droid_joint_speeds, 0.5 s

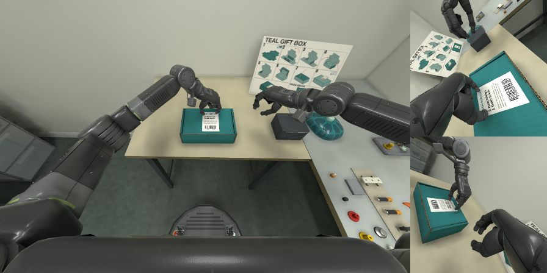R joints 88 72 -91 115 80 -28 7, 497 -222 167, 26 22 -94, 72 60 34, 20, tips 15 29 124, 24 65 126, 7 64 125, -10 40 66, -21 40 59. L joints 68 15 -60 73 76 -69 -35, 554 -24 92, 9 2 -100, -17 99 0, 30, tips 14 -16 125, 15 -78 125, 7 -44 75, -10 -40 66, -21 -39 60. Torso joints 277. Base. Head 0 52. Camera 92 -2 556, 57 0 -82, 0 -100 0

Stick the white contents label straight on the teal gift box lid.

[0.00, 0.00, 0.00, 0.00, 0.00, 0.00, 0.00, 0.79, 0.000, 0.000, 0.000, 0.000, 0.000, 0.000, 0.000, 0.000, 0.000, 0.000, 0.000, 0.000, 0.000, 0.000, 0.000, -0.03, 0.13, -0.05, 0.34, -0.04, 0.00, 0.24, 0.81, 0.003, -0.010, -0.001, -0.001, 0.013, 0.000, -0.002, 0.000, -0.001, -0.002, 0.000, -0.001, 0.001, 0.000, -0.001, 0.000, 0.000, 0.000, 0.000, 0.00, 0.00]
